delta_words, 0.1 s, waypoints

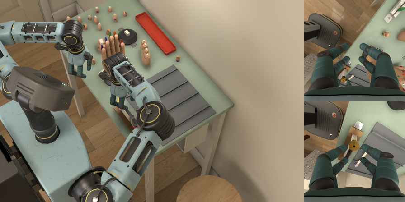R -110 1357 851, 8 100 -4, 49 0 87, 31, tips 18 -23 131, 19 24 131, -19 23 131, -19 -23 131. L -279 1327 974, 0 100 0, 35 0 94, 23, tips 19 20 131, 19 -20 131, -19 -20 131, -19 19 131. Base. Camera 2227, 0 85 53, 100 1 0

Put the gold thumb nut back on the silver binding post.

R left 1 away 20 ccw 65 open 1t500500501i500500500m500499499r500500501 L right 0 tipaway 0t500500500i500500500m500501500r500500500 B500500500
